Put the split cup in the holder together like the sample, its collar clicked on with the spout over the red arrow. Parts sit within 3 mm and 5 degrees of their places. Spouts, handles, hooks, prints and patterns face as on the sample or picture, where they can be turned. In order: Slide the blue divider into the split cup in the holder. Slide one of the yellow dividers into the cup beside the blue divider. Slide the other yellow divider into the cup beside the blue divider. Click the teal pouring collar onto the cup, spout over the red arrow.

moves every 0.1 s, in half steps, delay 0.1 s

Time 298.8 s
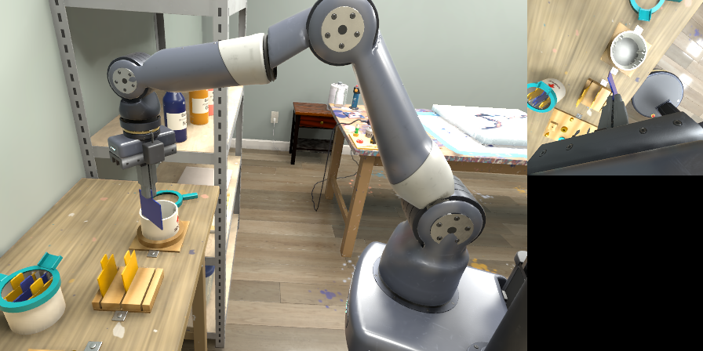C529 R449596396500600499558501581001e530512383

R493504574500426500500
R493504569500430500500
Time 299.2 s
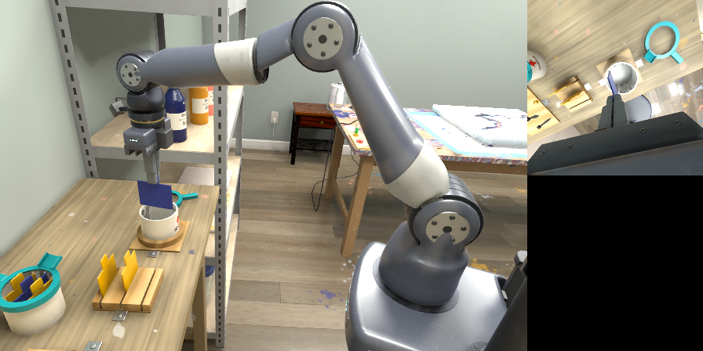C529 R447597410500600499512501599001e526516390

R500500517502480501500
hold
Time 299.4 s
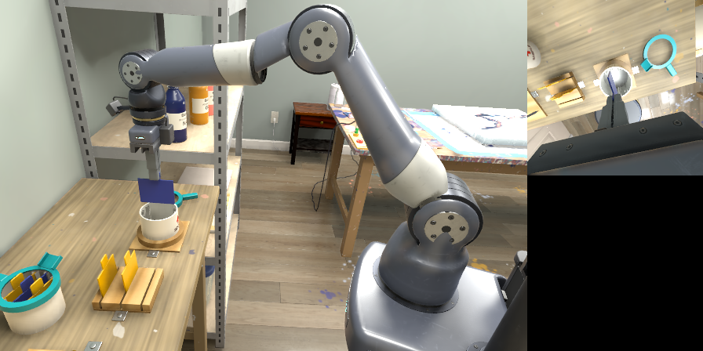C529 R447598412500600499503501600001e526517390

hold
hold
hold
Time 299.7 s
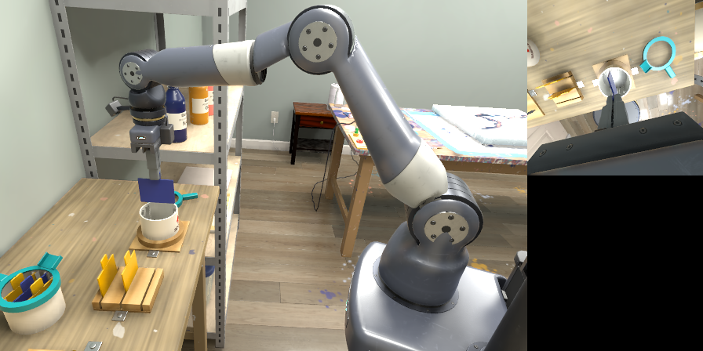C529 R447598412500600500503500600001e526517390

hold
R504496499
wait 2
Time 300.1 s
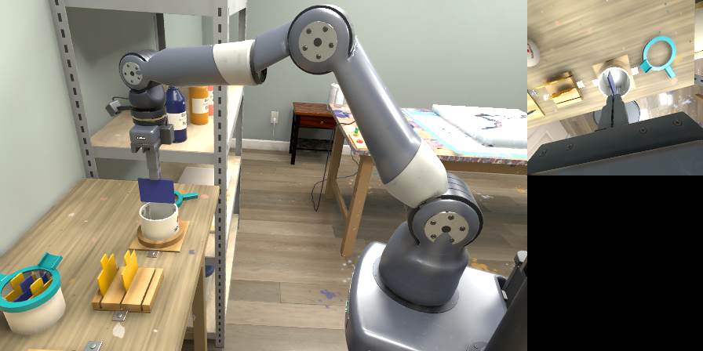C529 R447597412500600500503500600001e526516390

R504500501
R504512501
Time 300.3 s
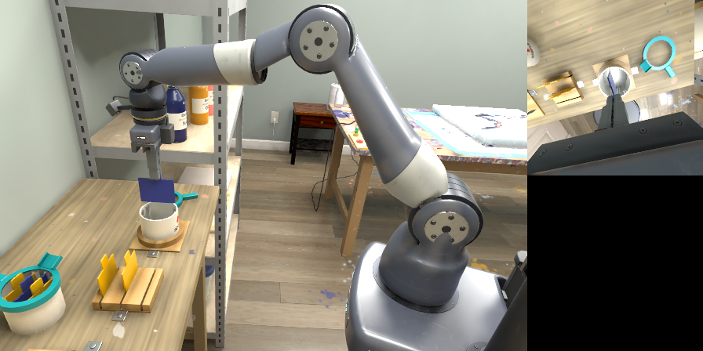C529 R447597412500600500503500600001e526516390

R502524501
R500530500
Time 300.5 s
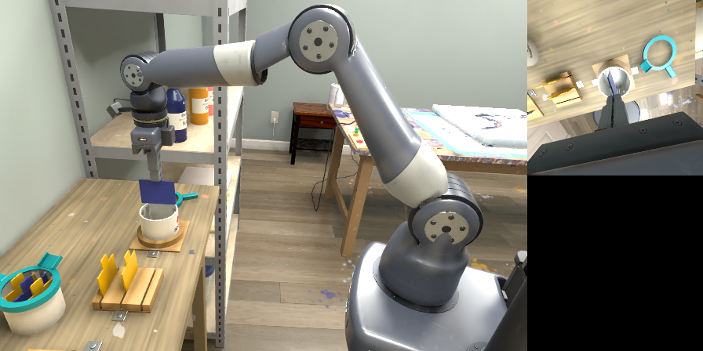C529 R447600412500600500503500600001e526517391

R503532499
R503540499
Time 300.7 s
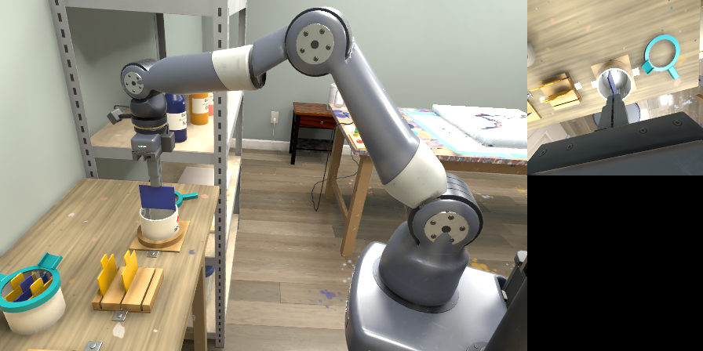C529 R447604412500600499503500600001e525518391

R502550501
R502556501
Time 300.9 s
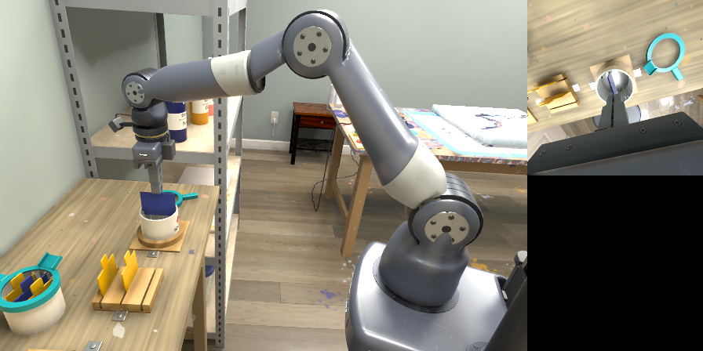C529 R447609412500600499503500600001e523519391

R502556501
R502542501
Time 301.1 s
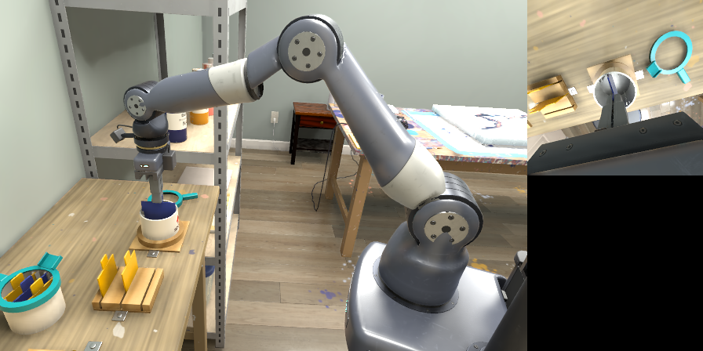C529 R447616412500600499503500600001e522521392

R502524501
R502510501
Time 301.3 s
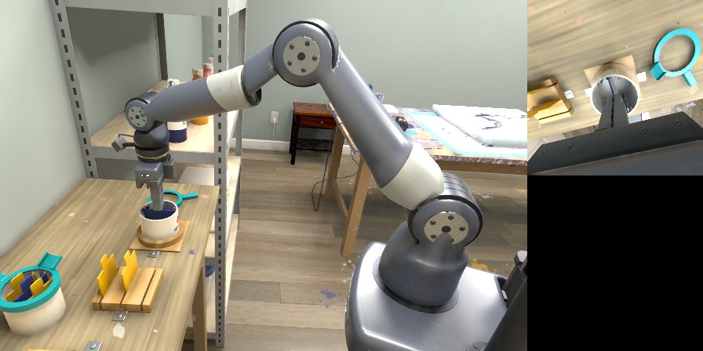C529 R447619412500600500503500600001e521522392

hold
hold
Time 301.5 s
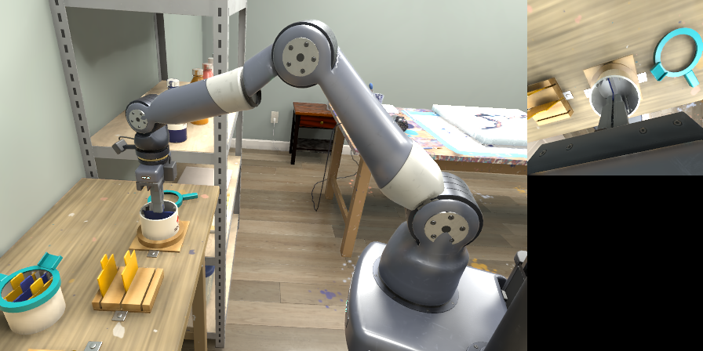C529 R447619412500600500503500600001e521522392

hold
R503500499500500500510
R503500499500500500509
hold
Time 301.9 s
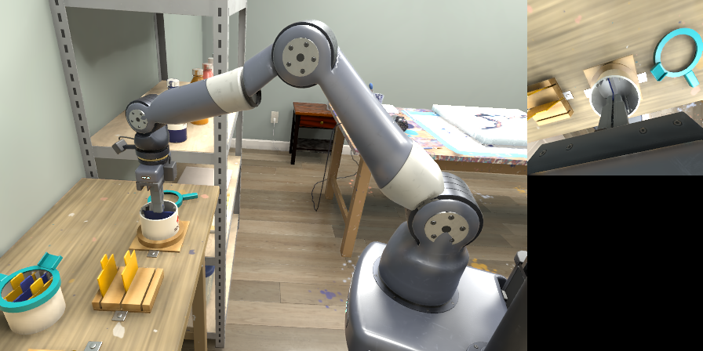C529 R447619412500600500503500600009e521522392

hold
R504494501
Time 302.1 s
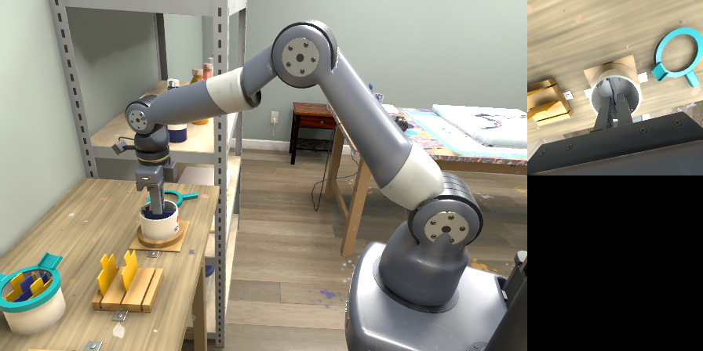C529 R447620412500600500503500600010e521523392

R504474501
R503452497500504500500
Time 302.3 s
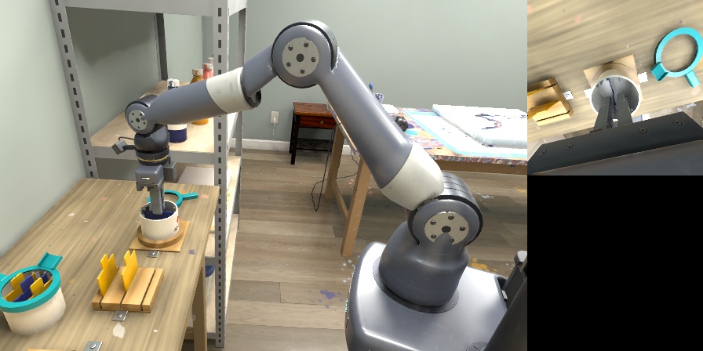C529 R447619412500600500503500600010e521522392

R501438479500524500500
R497436459500546500510
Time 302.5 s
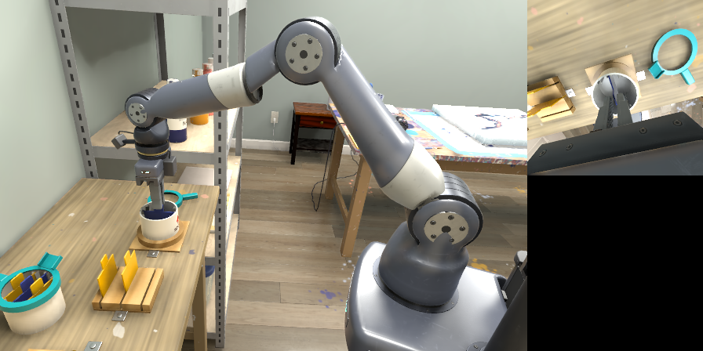C529 R447613411500600500506500600010e523519390

R497456442500562500500
R496482433500570500500
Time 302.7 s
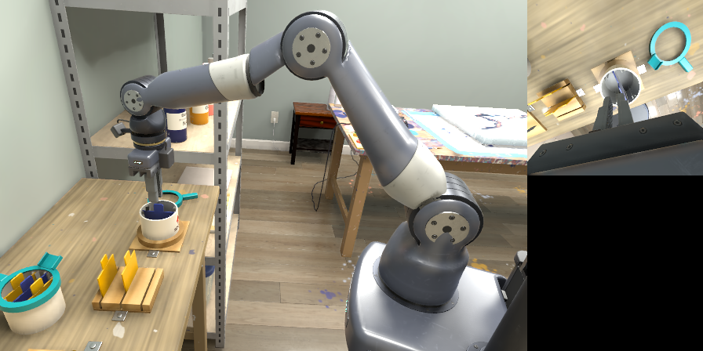C529 R447606406500600500527500596020e524517387

R497494431500574500500
R497492431499576502500
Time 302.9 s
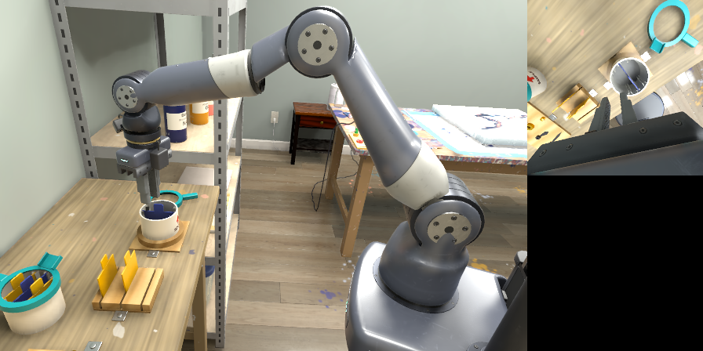C529 R446605398500600500551500586020e525517384

R498492432499576502500
R498494434498574499500
